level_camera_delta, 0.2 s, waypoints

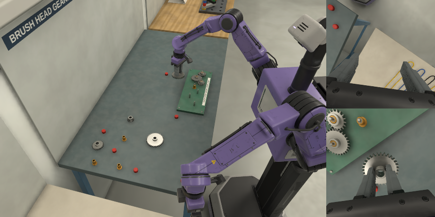R 82 958 1268, -1 100 0, -61 0 -79, 25. L 80 823 354, 0 100 0, 14 0 -99, 94. Base. Camera 1063, -1 71 70, 100 1 0

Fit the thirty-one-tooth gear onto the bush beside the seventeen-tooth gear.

R526493488500480499475 L500500500500500500500 B500500500
